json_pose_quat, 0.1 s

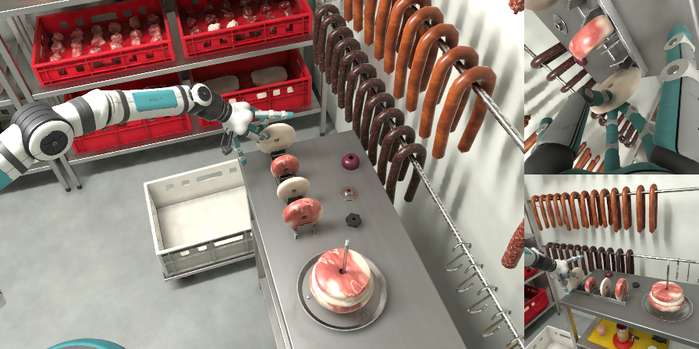R 944 -4 122, 64 -30 -71, 42 91 0, 9, tips 0 -12 146, 104 -34 136, 7 11 145, -7 11 146, -106 -34 135. Base. Camera 350 -848 1163, 36 53 -77, 78 -62 -6
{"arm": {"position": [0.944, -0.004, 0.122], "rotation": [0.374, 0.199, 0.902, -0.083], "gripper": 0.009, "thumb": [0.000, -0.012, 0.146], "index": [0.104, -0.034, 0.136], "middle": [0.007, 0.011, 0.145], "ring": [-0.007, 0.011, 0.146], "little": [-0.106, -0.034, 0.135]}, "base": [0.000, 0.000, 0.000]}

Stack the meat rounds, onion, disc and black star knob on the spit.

{"arm": {"position": [0.938, -0.015, 0.158], "rotation": [0.368, 0.183, 0.904, -0.117], "gripper": 0.000, "thumb": [0.000, 0.012, 0.128], "index": [0.098, -0.032, 0.141], "middle": [-0.004, -0.007, 0.131], "ring": [0.005, -0.008, 0.131], "little": [-0.101, -0.033, 0.139]}}
